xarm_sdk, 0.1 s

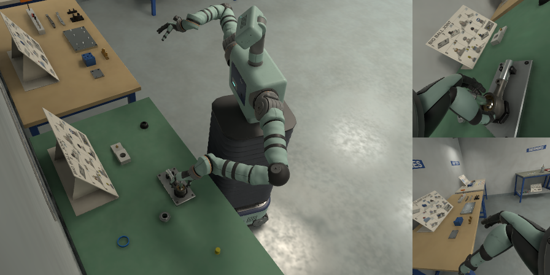R 358 -459 1148, 78 9 -62, 1 -99 -13, 81, tips 13 -10 103, 18 89 104, 3 90 105. L 447 318 886, 4 -1 -100, -97 25 -4, 42, tips 13 -12 104, 20 -66 105, 6 -67 105. Base. Camera 717 1206 2235, -25 -62 -74, -95 30 8
right.set_servo_cartesian([357.9, -459.1, 1148.2, -168.5, -50.9, -8.3])
right.set_gripper_position(850)
right.move_thumb(12.6, -10.3, 103.3)
right.move_index(17.8, 89.0, 104.3)
right.move_middle(3.4, 89.6, 105.3)
left.set_servo_cartesian([447.3, 317.7, 886.4, -177.7, 0.0, -104.4])
left.set_gripper_position(443)
left.move_thumb(12.9, -12.0, 104.1)
left.move_index(20.4, -66.0, 105.2)
left.move_middle(5.8, -67.2, 105.2)
base.move(0.0, 0.0, 0.0)

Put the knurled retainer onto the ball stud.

right.set_servo_cartesian([357.9, -459.1, 1148.2, -168.6, -50.9, -8.2])
left.set_servo_cartesian([448.9, 318.3, 891.0, -177.7, 0.0, -104.4])
left.set_gripper_position(531)
left.move_thumb(12.9, -6.0, 104.1)
left.move_index(20.4, -73.0, 105.2)
left.move_middle(5.8, -73.2, 105.2)
base.move(0.0, -0.1, 0.0)
